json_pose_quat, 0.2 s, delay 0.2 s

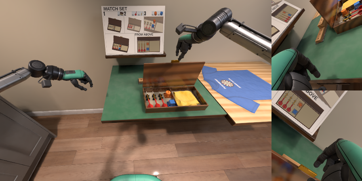R 639 -236 278, 17 1 -99, 98 6 17, 13, tips 15 27 124, 15 66 125, 6 43 74, -10 40 66, -21 40 59. L 551 275 131, 13 -22 -97, -52 82 -26, 10, tips 15 -29 124, 15 -65 126, 7 -43 74, -10 -40 66, -21 -39 60. Base. Head 0 39. Camera 127 0 512, 72 -1 -69, -1 -100 0
{"right": {"position": [0.639, -0.236, 0.278], "rotation": [0.059, 0.683, 0.726, 0.063], "gripper": 0.013, "thumb": [0.015, 0.027, 0.124], "index": [0.015, 0.066, 0.125], "middle": [0.006, 0.043, 0.074], "ring": [-0.010, 0.040, 0.066], "little": [-0.021, 0.040, 0.059]}, "left": {"position": [0.551, 0.275, 0.131], "rotation": [0.033, -0.275, 0.953, -0.126], "gripper": 0.010, "thumb": [0.015, -0.029, 0.124], "index": [0.015, -0.065, 0.126], "middle": [0.007, -0.043, 0.074], "ring": [-0.010, -0.040, 0.066], "little": [-0.021, -0.039, 0.060]}, "base": [0.000, 0.000, 0.000], "head": [-0.006, 0.674]}

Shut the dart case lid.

{"right": {"position": [0.656, -0.234, 0.244], "rotation": [0.059, 0.686, 0.723, 0.063], "index": [0.015, 0.067, 0.125], "ring": [-0.010, 0.040, 0.065]}, "left": {"position": [0.551, 0.274, 0.131], "index": [0.015, -0.064, 0.126], "middle": [0.007, -0.044, 0.073], "ring": [-0.010, -0.041, 0.066]}}
